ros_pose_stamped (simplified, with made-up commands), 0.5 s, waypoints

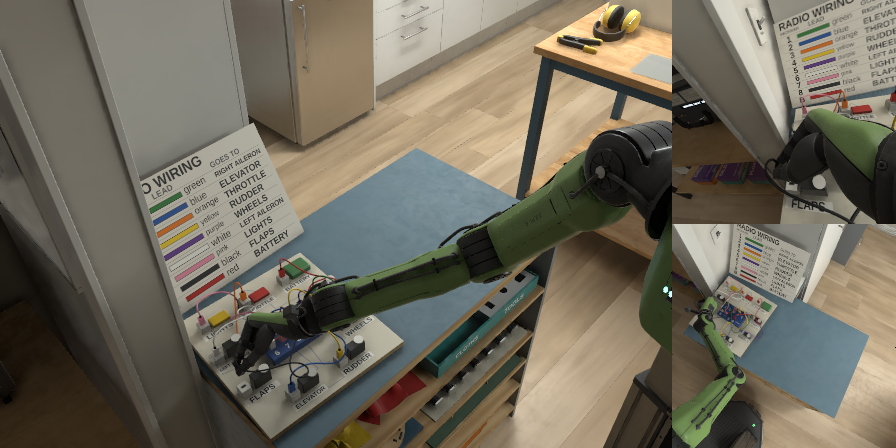R 579 -469 984, 73 21 -64, 17 -98 -13, 0, tips 14 34 126, 17 52 126, 7 45 65, -10 43 58. Base. Camera 680 271 1941, -29 -70 -66, -91 42 -4
pose: {position: {x: 0.5795, y: -0.4686, z: 0.9841}, orientation: {x: -0.905, y: -0.053, z: -0.411, w: 0.093}}
gripper: {position: 0.0000}
thumb: {thumb_x: 0.0145, thumb_y: 0.0340, thumb_z: 0.1260}
index: {index_x: 0.0166, index_y: 0.0518, index_z: 0.1257}
middle: {middle_x: 0.0066, middle_y: 0.0445, middle_z: 0.0648}
ring: {ring_x: -0.0104, ring_y: 0.0427, ring_z: 0.0580}
base: {forward: 0.0000, left: 0.0000, turn_left: 0.000}

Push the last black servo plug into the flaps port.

pose: {position: {x: 0.5789, y: -0.4690, z: 0.9602}, orientation: {x: -0.906, y: -0.065, z: -0.407, w: 0.096}}
thumb: {thumb_x: 0.0166, thumb_y: 0.0470, thumb_z: 0.1220}
index: {index_x: 0.0178, index_y: 0.0440, index_z: 0.1235}
middle: {middle_x: 0.0066, middle_y: 0.0445, middle_z: 0.0650}
ring: {ring_x: -0.0104, ring_y: 0.0417, ring_z: 0.0590}
